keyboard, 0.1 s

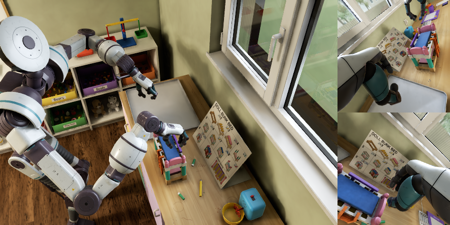R -23 1256 1011, 7 99 -7, 95 -5 30, 29, tips 21 33 153, 34 82 155, 9 82 154. L -181 1287 1400, 14 99 -7, -88 16 44, 21, tips 24 -30 133, 25 -87 136, 9 -55 93. Base. Camera 1564, -3 71 70, 100 5 0

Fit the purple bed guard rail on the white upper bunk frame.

R> r6 s19
